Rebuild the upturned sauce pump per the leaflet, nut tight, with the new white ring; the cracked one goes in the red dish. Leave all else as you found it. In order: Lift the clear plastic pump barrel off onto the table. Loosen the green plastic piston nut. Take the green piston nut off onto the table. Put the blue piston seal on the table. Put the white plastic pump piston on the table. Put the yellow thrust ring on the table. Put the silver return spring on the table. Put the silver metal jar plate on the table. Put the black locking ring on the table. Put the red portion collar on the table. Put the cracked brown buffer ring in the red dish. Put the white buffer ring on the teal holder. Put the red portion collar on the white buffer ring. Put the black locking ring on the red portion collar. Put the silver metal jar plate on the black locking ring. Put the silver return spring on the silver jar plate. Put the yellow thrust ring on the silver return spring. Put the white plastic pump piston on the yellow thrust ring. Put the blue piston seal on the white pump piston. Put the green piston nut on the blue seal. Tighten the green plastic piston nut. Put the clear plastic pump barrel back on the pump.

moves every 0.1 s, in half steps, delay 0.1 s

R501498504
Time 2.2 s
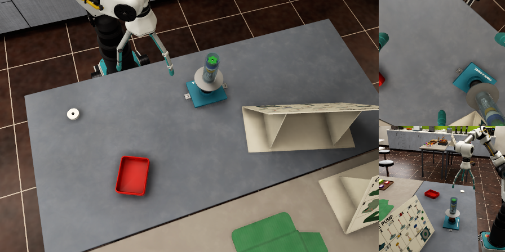C568 R471683381500600500590500544175t500404700i583548700m417548700e385588379

R501492504
R501478504e494494491
R501458504498500500500e494484487
R501440504e492474487
R499434506e492470489
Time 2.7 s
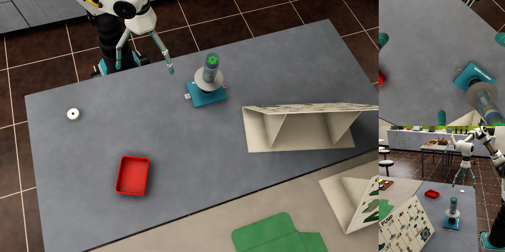C568 R471680381500600500590500544175t500404700i583548700m417548700e384586378

R501442504e494470489
R502446502e496470489
R502450502500500500500e498472488
R502452502e497476484
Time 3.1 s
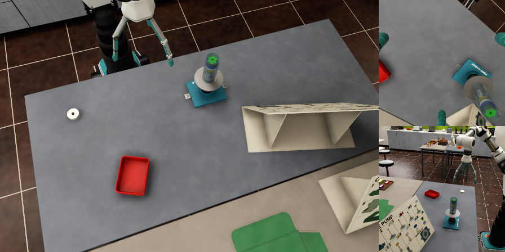C568 R471669382500600500590500544175t500404700i583548700m417548700e383581377

R502464500e499480480
Re500494478
hold
hold
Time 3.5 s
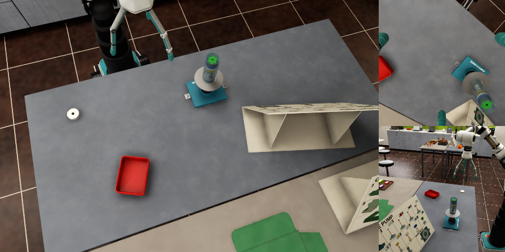C568 R471663381500600500590500544175t500404700i583548700m417548700e383577374

hold
R501496504500500500500
hold
R501498504
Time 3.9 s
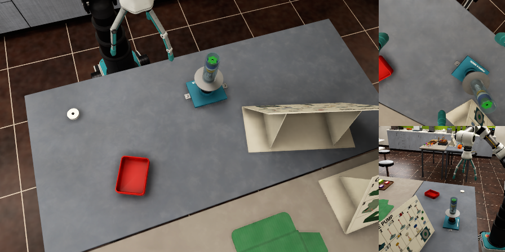C568 R471663381500600500590500544175t500404700i583548700m417548700e383577373

B501504500
B502514500
B503527500
B505540500
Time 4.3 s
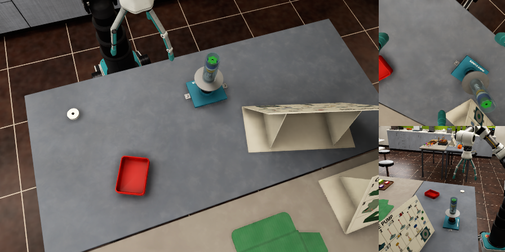C568 R472663381501600500590499544175t500404700i583548700m417548700e386577374

B507551500
B507558500
B508561500
B508561500
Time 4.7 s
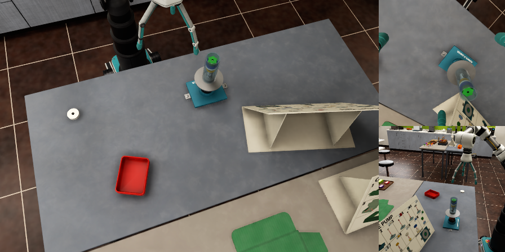C568 R493663389500600500590500544175t500404700i583548700m417548700e408577381

B508558500
B507552500
B506543500
B504532500
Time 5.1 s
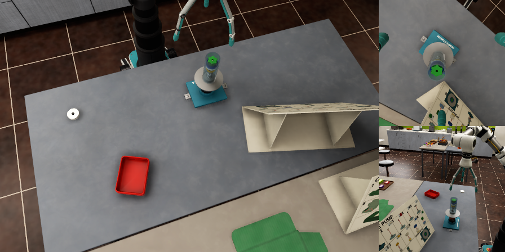C568 R518663397500600500590500544175t500404700i583548700m417548700e430577389

B502520500
hold
hold
hold
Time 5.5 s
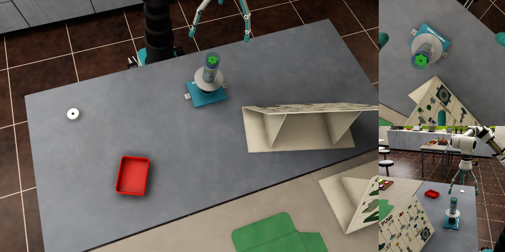C568 R528663401499600500590501544175t500404700i583548700m417548700e437577392

hold
hold
hold
hold
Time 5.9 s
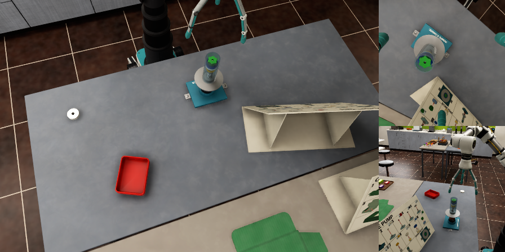C568 R525663399500600500590500544175t500404700i583548700m417548700e437577392

hold
hold
hold
R501514494500498500500t500501500i499500500m501500500
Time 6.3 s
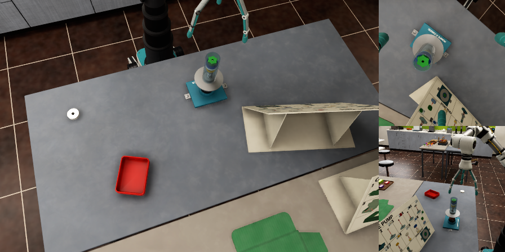C568 R526663400500600500590500544175t500404700i583548700m417548700e438577392

R499530482500496500500t500507500i494497500m506497500
R498542456500494500500t500512500i490494500m510494500
R496542434500494500500t500511500i490494500m510494500
R498532429500494500500t500511500i491494500m509494500
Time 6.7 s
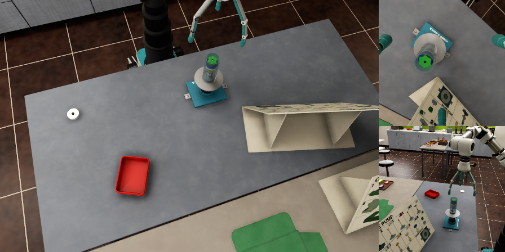C568 R526667397500600500589500546164t500412700i576544700m424544700e438580390

R497518440500494500500t500511500i491494500m509494500
R498508464t500511500i491495500m509495500
Rt500511500i490495500m510495500
Rt500511500i490495500m510495500
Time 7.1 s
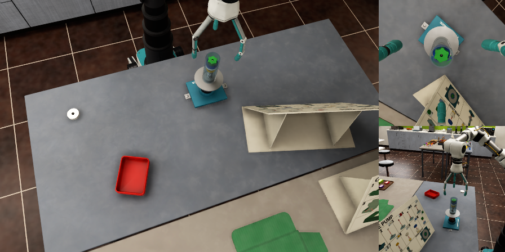C568 R525671386500600501587500549134t500427700i564537700m436537700e437585386

R503498504t500511500i490495500m510495500
Rt500511500i490494500m510494500
Rt500511500i490494500m510494500
Rt500511500i490494500m510494500
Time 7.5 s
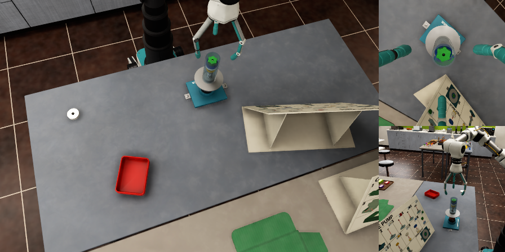C568 R525672385500600500587500549105t500442700i551530700m449530700e437585386

Rt500512500i490494500m510494500
R503496506t500505499i493496499m507496499
R503496508t500523496i472484494m528484494
Rt500502500i498499500m502499500
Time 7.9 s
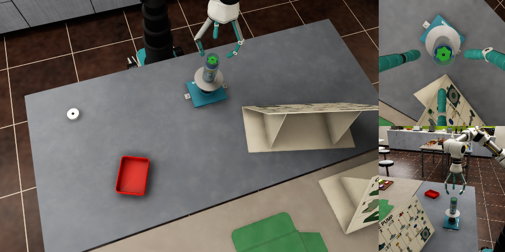C568 R525672385500600500587500549077t500456700i539523700m461523700e437585386

hold
hold
hold
hold
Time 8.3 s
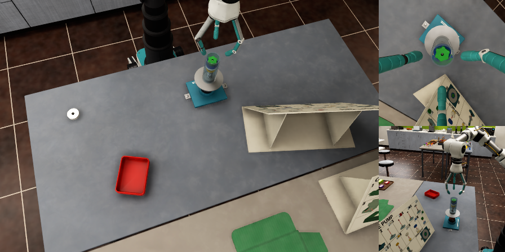C568 R526671386500600500587500549070t500458699i536521699m464521699e437584386

R501514504498492500500t500501500i499499500m501499500
R501532506498484500500t500506499i493496499m507496499
R499550506500478500500t500502500i499499500m501499500
R499560506500476500500
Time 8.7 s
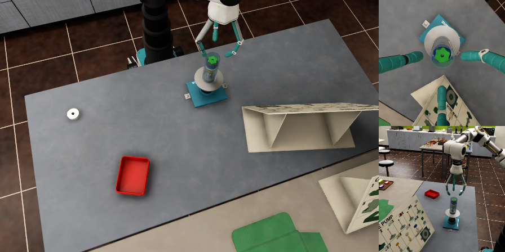C568 R526676386500600500583500555063t500462699i532519699m468519699e438587385

R499562504500476500500
R499558504500478500500t500499500
R499546506500484500500
R501534504t500503500i498499500m502499500
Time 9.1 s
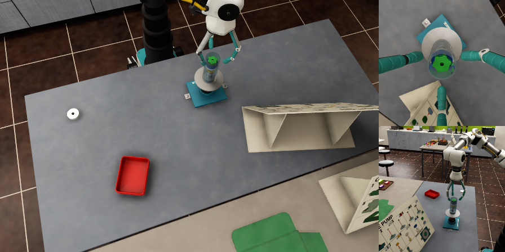C568 R525685386500600500576500565068t500460699i535520699m465520699e439591382

R501520504t500509500i493496500m507496500
Rt500512500i490494500m510494500
R500504502t500512500i490494500m510494500
R500500502t500502500i498499500m502499500
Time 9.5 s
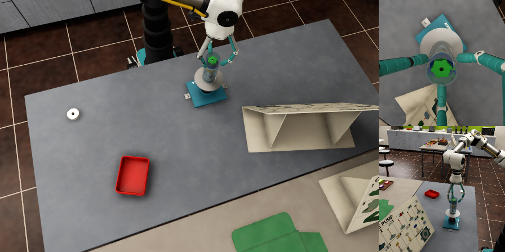C568 R525689386500600500575500567049t500470700i527516700m473516700e439593381

Rt500505498i493496498m507496498
Rt500511497i486492496m514492496
Rt500514496i483490495m517490495
Rm517490495
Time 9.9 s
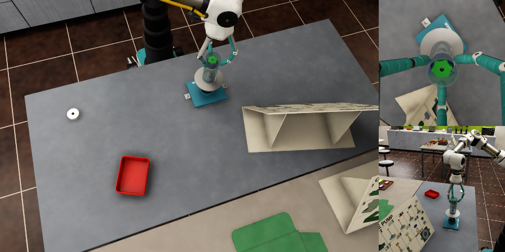C568 R525689386500600500575500567045t500472699i525515699m474515699e439593381

R501484504
R501462504t500512497
R503428504
R501398504
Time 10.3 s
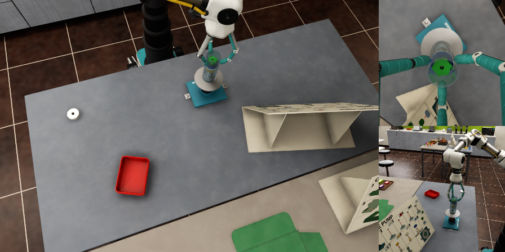C568 R525684386500600500575500567045t500473699i525515699m475515699e438591382

R501378504e484454527
R501370504
R505374505
R514388508
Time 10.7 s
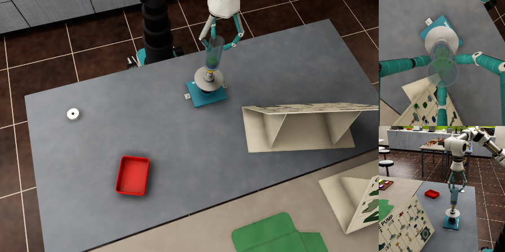C568 R525666386500600500575500567045t500473699i525515699m475515699e436585386

R535414516500498500500m516488495
R564446529
R593474543498496500500
R610496550
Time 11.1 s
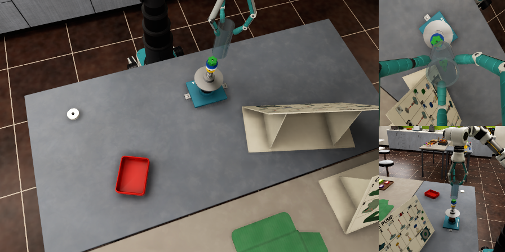C568 R532652389500600500574500567045t500473699i525515699m474515699e441580390

R615518551500496500500
R610544548
R595570542500496500500
R577592535
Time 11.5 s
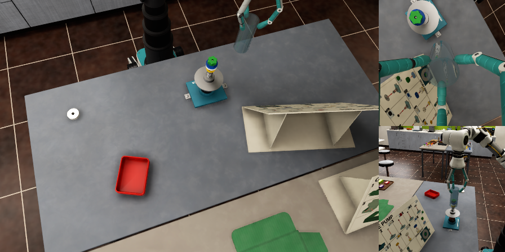C568 R551656397499600500573500569045t500473699i525515699m474515699e460582395

R557608526e559546502
R542618519500498498500
R527624516500496498500
R518626511
